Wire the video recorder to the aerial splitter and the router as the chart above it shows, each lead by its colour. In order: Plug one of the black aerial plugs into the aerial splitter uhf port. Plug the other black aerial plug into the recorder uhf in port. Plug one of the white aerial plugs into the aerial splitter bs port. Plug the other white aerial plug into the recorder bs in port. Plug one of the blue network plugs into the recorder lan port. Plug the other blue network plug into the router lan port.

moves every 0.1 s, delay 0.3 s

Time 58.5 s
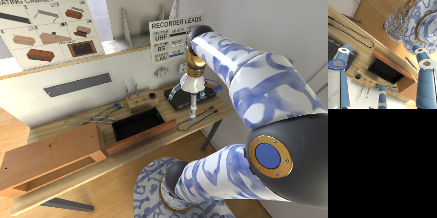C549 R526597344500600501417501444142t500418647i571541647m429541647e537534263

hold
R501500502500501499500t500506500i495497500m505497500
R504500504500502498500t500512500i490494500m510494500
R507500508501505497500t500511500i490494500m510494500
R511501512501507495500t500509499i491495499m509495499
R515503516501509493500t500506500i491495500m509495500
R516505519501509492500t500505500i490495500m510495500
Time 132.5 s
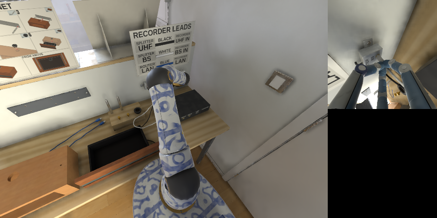C549 R485646433428557541499557418000t500498644i507505646m493505646e498570345

R492499506509501484500
R492499505509501483500
R493498504509501484500e477493485
R494499505506500490500
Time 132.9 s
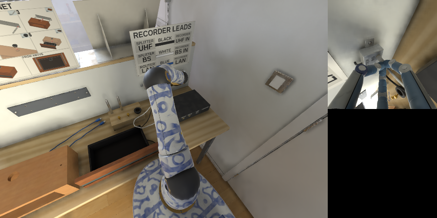C548 R484646434437563546507563423000t500498644i507505646m493505646e494567342

R496499507
hold
Ri466478466
hold
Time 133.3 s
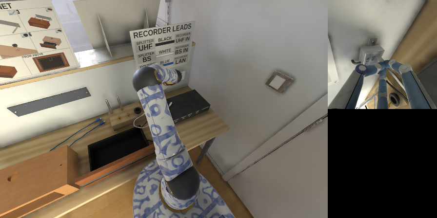C548 R483646434449569551520568429000t500499643i507506646m492505646e486564337

hold
R498500502
R500500499
R500500499
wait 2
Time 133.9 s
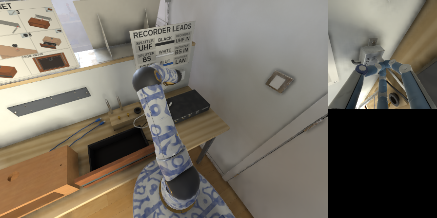C549 R483646433449569552520568429000t500499643i507506646m492505646e486563336

Rt500519485i469481471m532481470
Rt500506494i483489486m518489486
Rt500489502i502500498m499500498
Rt500484503i509504501m491505501
Rt500486503i509505501m491506501
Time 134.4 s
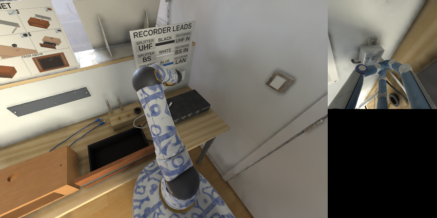C549 R483646433449568552519568429000t500498644i507505646m492504646e486563335

hold
Ri503502501
Rm499501500
hold
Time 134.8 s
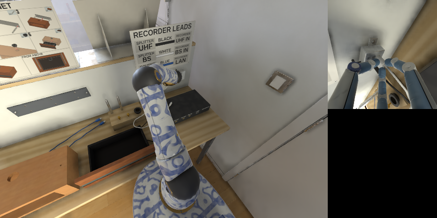C549 R483646433449568552519568430017t500483646i514508646m485508646e486563335

hold
R501499500
R501497499
R503493497
R505489494
R508485490
R511483485
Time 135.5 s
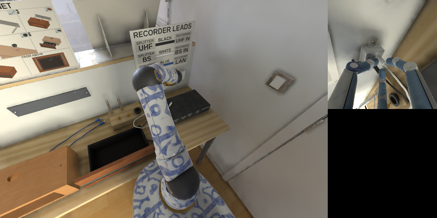C549 R483645433449568552519568429021t500481647i516509647m483510647e486563335

R513484479
R515488473
R514492475
R510495481
